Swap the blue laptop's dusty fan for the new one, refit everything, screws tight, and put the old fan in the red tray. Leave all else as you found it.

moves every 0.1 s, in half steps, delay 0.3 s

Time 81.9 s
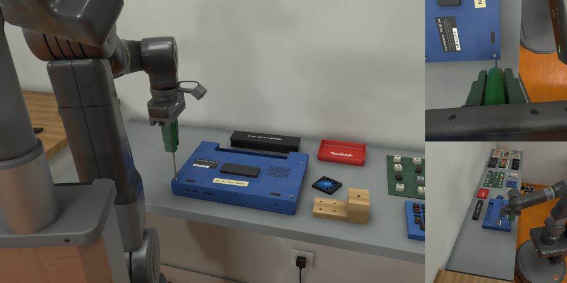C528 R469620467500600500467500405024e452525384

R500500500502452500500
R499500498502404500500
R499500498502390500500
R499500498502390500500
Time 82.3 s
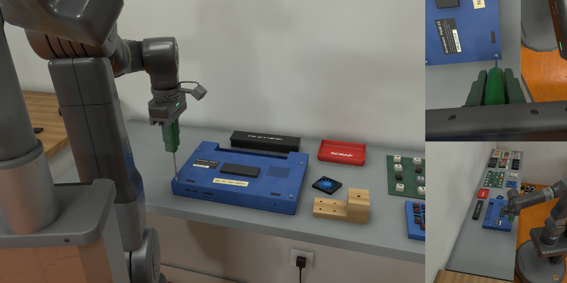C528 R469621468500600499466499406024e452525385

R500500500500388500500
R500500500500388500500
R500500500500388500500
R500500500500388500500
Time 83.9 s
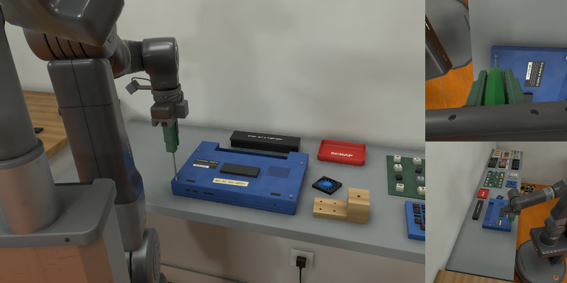C528 R469621467500600500512500599024e452525384

R500500500500442500500
R500500500500490500500
hold
hold
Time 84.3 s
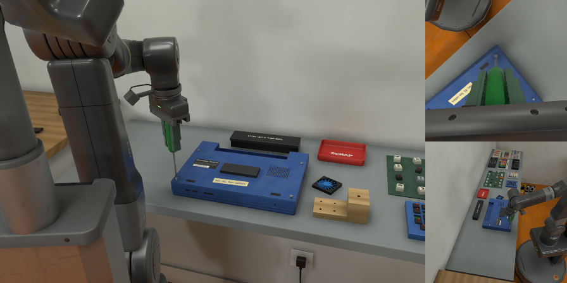C528 R469621467500600500434500575024e452525384

R500486500500510500500
R501474502500524500500
R506474512500550500500
R509480523500576500500
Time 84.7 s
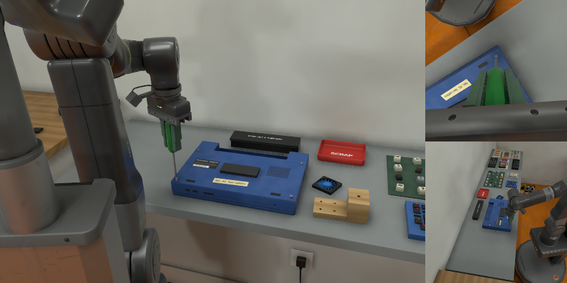C528 R469621467500600500431500572024e452525384

R510490529500592500500
R511498531500602500500
R513500534500606500500
R513500534500606500500
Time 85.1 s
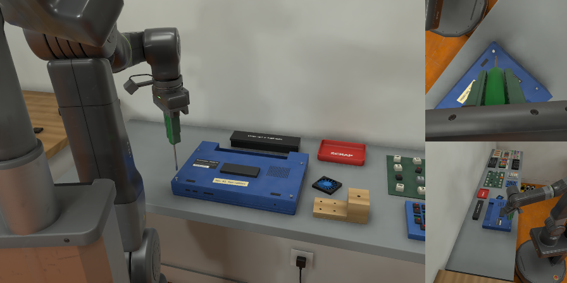C528 R470616470499600500462500593024e452525385

R511500531500606498500
R512500529500606498500
R511500531500606500500
R513500532500606500500
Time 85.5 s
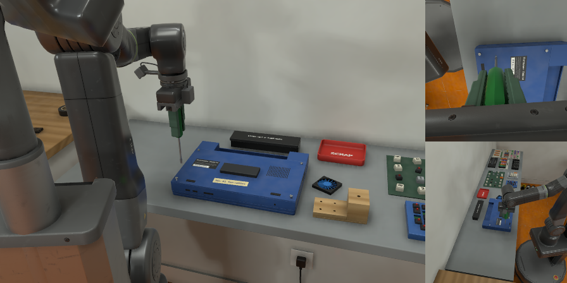C528 R473615477499600500540500592024e453526392

R513500532500606500500
R511500531502608500500
R511500531502608500500
R511500531500606500500
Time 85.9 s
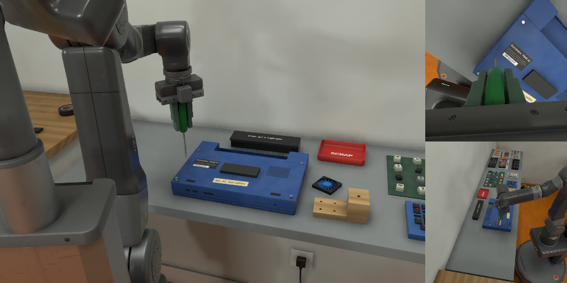C528 R475616484500600500590500543024e453526400

R512500529500606500500
R512500529500606500500
R511498531500606500500
R513498532502606500500
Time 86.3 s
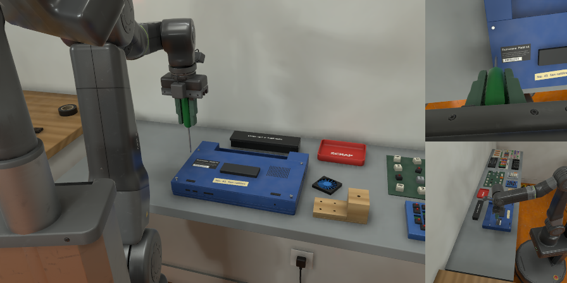C528 R478616491500600500593500463024e454528407

R512500529502604500500
R510500527500596500500
R508500520500576500500
R505498514500552498500
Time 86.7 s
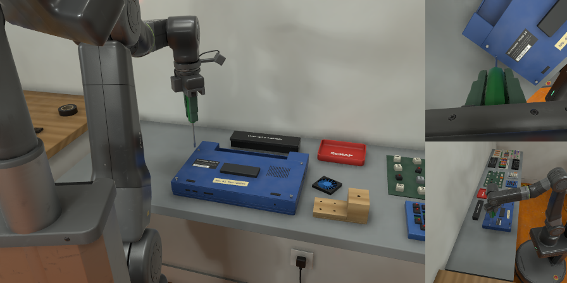C528 R481616499500600500527500404024e456529414

R503498507500526498500
R500500500500508500500
hold
hold
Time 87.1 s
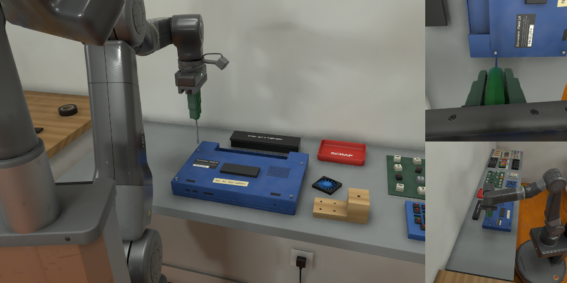C528 R483616504500600500469500405024e456531419

hold
hold
R499496498
R499496496
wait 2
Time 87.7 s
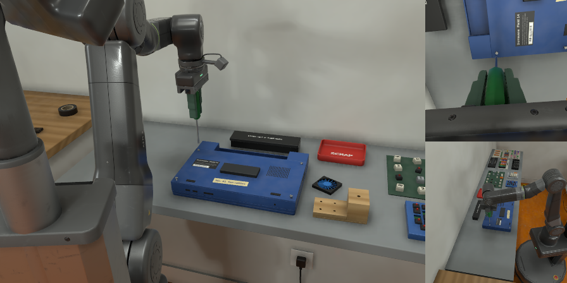C528 R483616504500600500466500406024e456531420

hold
R499512498
R497522495
R497522495
R499516498
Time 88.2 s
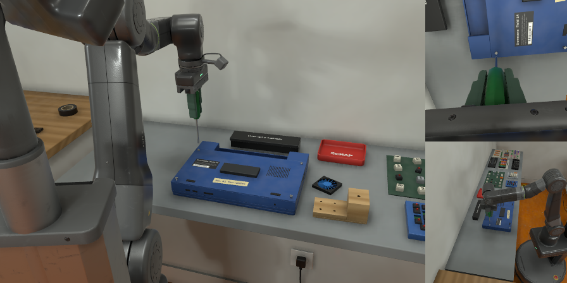C528 R483616504500600500466500406024e456531419

R501510502
R503504505
R501504502
R499502498
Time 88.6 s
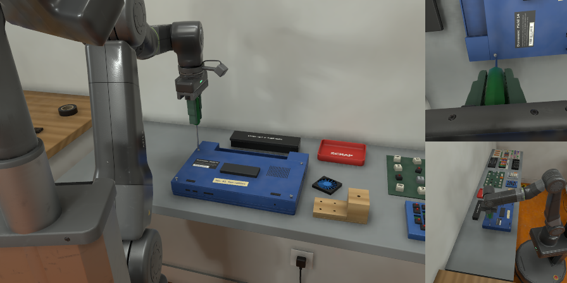C528 R482621504500600500466500406024e456531420

hold
hold
hold
R499502498500454500500
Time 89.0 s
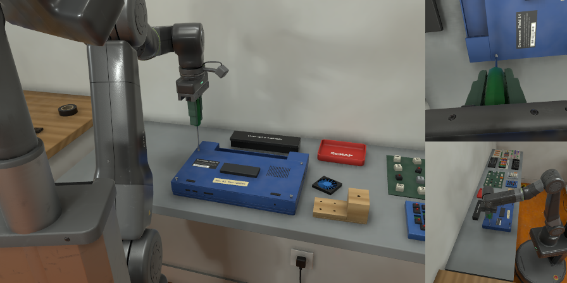C528 R483621504500600499466500406024e457532421

R499502498500408500500
R499502498500392500500
R499502498500390502500
R499500498500388502500
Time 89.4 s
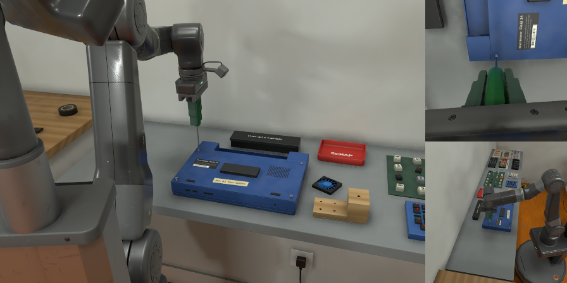C528 R483621504501600500480500402024e456531421

R499500498500388500500
R499498498500390500500
R499498498500390500500
R498500500500390500500
